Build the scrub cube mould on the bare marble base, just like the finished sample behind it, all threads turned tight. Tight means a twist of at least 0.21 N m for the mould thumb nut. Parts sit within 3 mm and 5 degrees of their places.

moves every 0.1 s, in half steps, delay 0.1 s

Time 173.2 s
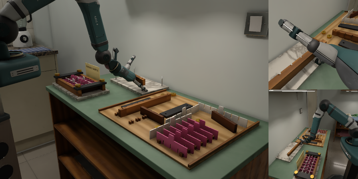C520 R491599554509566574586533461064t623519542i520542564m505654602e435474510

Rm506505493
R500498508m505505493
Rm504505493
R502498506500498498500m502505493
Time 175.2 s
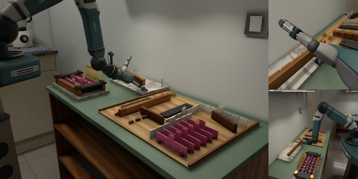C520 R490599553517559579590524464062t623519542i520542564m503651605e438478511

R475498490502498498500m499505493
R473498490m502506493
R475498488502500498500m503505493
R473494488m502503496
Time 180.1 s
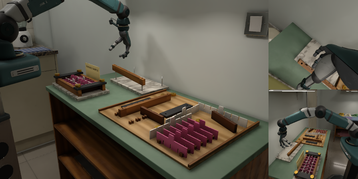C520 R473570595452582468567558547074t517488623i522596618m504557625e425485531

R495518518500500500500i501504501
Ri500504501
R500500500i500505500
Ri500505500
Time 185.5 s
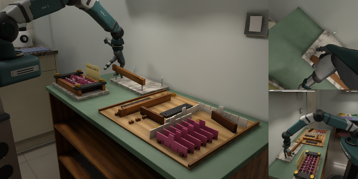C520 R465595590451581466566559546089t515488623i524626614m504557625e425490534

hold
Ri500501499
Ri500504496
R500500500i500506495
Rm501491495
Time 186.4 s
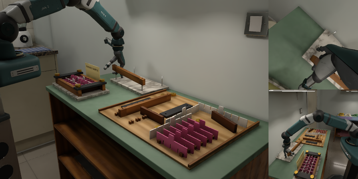C520 R465595591451580466566560546083t515488623i523629611m505542616e425490534

Ri501506495m500488488
Ri502506495m499488488
Ri502505496m498489488
Ri501502498m498489488
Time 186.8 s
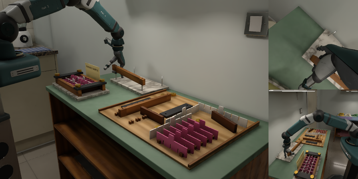C520 R465596590451581466566559546082t515488623i524631610m505539612e425489534

Ri500500499
hold
R500498502496500504500i500501499
hold
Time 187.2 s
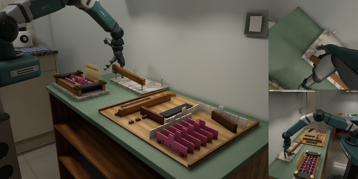C520 R465596590452581467567558546081t515488623i525630609m505538610e425489533

hold
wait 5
R500498504
R500496504494500506500i500502499
R502496504492500507500
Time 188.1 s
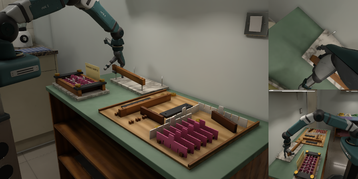C520 R465596590451581467567559546081t515488623i525630610m505538611e425489534

R502496504492498507500
hold
R500498504494500506500i499503497
Rm499488489
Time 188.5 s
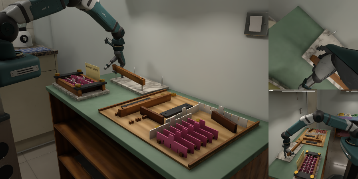C520 R465595590450580466566560545082t515488623i525630611m505540611e426491534

hold
hold
hold
R500498504492500507500m498487488
R502498506490500507500i499504497
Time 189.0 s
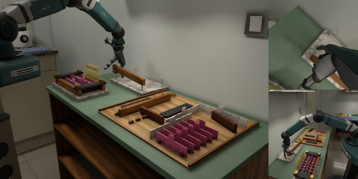C520 R465595591450579465565561545082t515488623i525630610m505540612e426491534

R502498506490500507500
hold
Ri499506495
hold
Ri499507495
hold
R498500504492500507500
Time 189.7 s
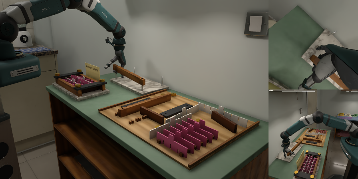C520 R466595591449578464565562544082t515488623i525629611m505541613e426493534

R500500504489500509500i498507494
R500500506489500509500
R500500506489500509500i498507494
Ri498508493
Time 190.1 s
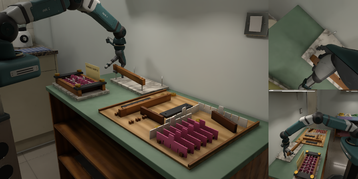C520 R466595591448577463564564543083t515488623i525629611m505542614e427495535

hold
Ri498509492
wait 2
R498502506489500509500
R500502506487500509500i497510492
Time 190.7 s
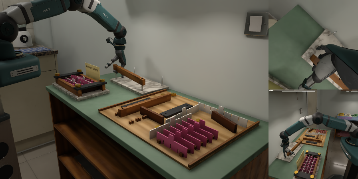C520 R466594591448577463564564543083t515488623i525629610m505543614e427495535

R500502506487500509500m498483485
R500502508487500511500
Ri497510491
hold
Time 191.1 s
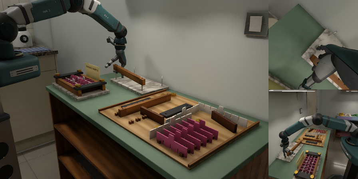C520 R466594591447575461562566542084t515488623i525630611m505544616e427497536

hold
R498504506492500507500i497511490
R498504504492500505500
R496504504494502506500
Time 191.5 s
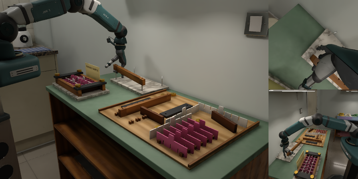C520 R466594591447575461562566542084t515488623i525630611m505544615e427496535

R496504504494502506500i497512489
hold
hold
R498504504494500506500i497512488
R496504502496500504500
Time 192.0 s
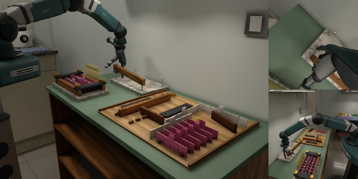C520 R466594591447576462563565543084t515488623i525630611m505543615e427495535

R496502502496502504500i497513487
R496500502496502502500m498483485
Ri497511489
R500498504498502502500m498483485
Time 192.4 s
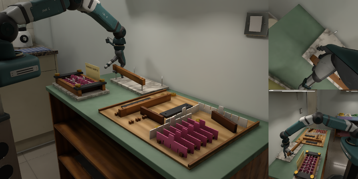C520 R465595590448577463563564544084t515488623i525632609m505542614e426493535

Rm498484485
Ri498509491
Ri498507493
Rm498485486
Ri498506494
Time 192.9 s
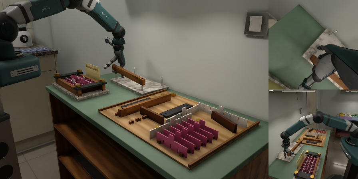C520 R465595590449578464564563544084t515488623i524634608m505541613e426492534

hold
R504498506494500506500
hold
R502498506492502505500
R502498506
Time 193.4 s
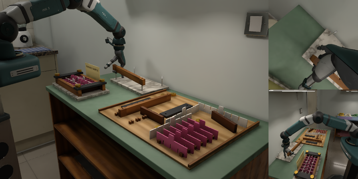C520 R465595591449577463564563544084t515488623i524633608m505541614e426493535

Ri498506494
hold
hold
hold
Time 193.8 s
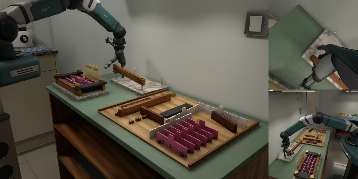C520 R465595591449578463564563544084t515488623i525632608m505541614e426493535

R500498506492500507500
R502498506
hold
R500500506492502507500
hold
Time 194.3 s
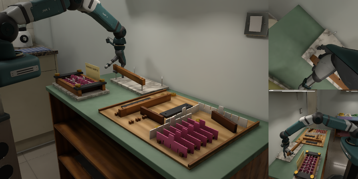C520 R466595591448577463564564543084t515488623i525632609m505542614e427495535

hold
R498500504i497508493
hold
Ri500500501m500500504
Rm501505506
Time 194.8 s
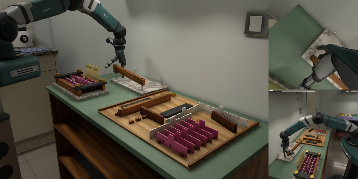C520 R466594591448577463563564543084t515488623i525631609m505543616e427495535

Rm502509507
Rm503512507
Ri501501499m502511506
Rm500508505
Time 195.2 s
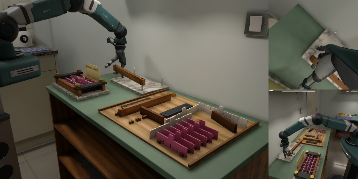C520 R466594592446575461563566541090t515488623i524631610m508555625e427496535

Rm498502503
Ri501501499m497494500
Rm497489497
Rm498491497
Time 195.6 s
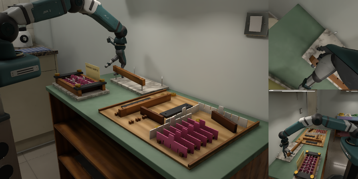C520 R466594592446575461563566541090t515488623i524630611m505557628e427497536

Ri501501499m499495499
Ri501501499
Ri501501499
Ri500501499
R496504496502498498500
R496504494506498496500i500501500
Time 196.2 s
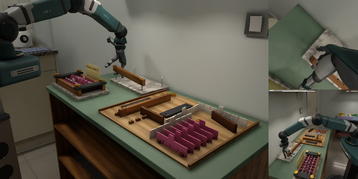C520 R466594592447576462563565542089t515488623i523629611m504555629e427496535

R495504492506500494500
R494504494508500495500i499500500
R496502494508500493500
R496502496508500493500i501500500m501495498
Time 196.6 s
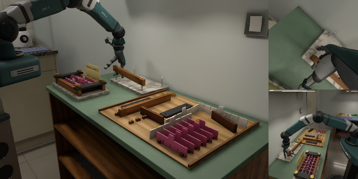C520 R465595591451580466566559546089t515488623i522630611m504554628e425490534

R496502496508500493500
R496504496508500493500
R498504496508500493500
R498504496508500493500i500502498
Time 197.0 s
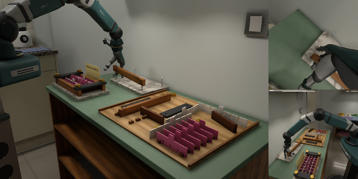C520 R465597591455585471569553550087t515488623i524628612m505552627e424486532

R498504496508500493500
R498504496508502493500
hold
R500500498502500498500
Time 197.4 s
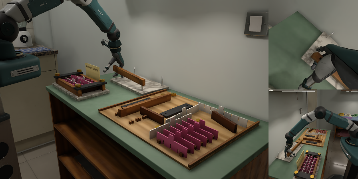C520 R465597590459588476571548552086t515488623i523627613m505551627e424483531

hold
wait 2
R502500502
R506500504
R508500504
